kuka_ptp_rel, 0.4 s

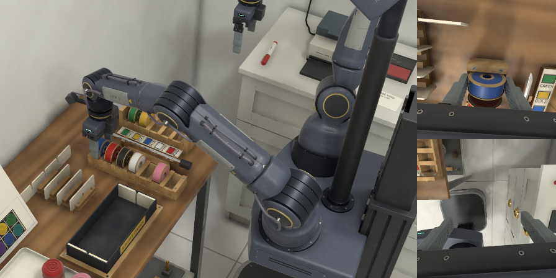R joints -10 -1 -5 100 -20 83 9, 361 -273 285, 0 0 -100, 0 -100 0, 110. L joints -11 63 3 55 -24 68 18, 627 91 54, 1 0 -100, -7 -100 0, 58. Torso joints 477. Base. Camera -90 1312 1407, 23 -70 -68, -92 -38 7

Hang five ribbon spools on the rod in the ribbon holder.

L: PTP_REL {A1 -0.35, A2 -0.55, A3 0.05, A4 -0.38, A5 0.16, A6 1.04, A7 -0.01}
L: GRIP(52.3)
